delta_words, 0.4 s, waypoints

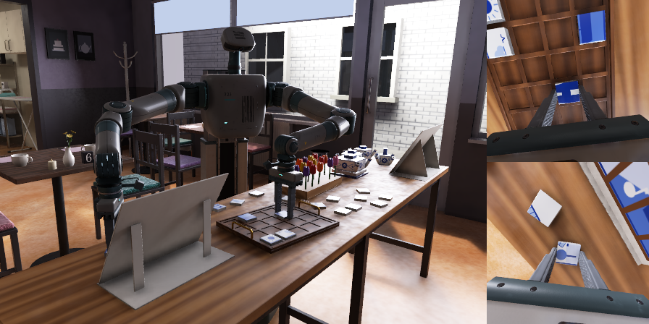R -388 519 1054, 0 100 0, 10 0 -99, 51. L 159 507 1336, 0 100 0, -65 0 76, 51. Base. Camera 1276, 0 23 97, 100 -1 0

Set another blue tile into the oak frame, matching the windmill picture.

R right 0 ccw 1 close 8 L down 2 near 1 tipaway 0 open 13 B500500500
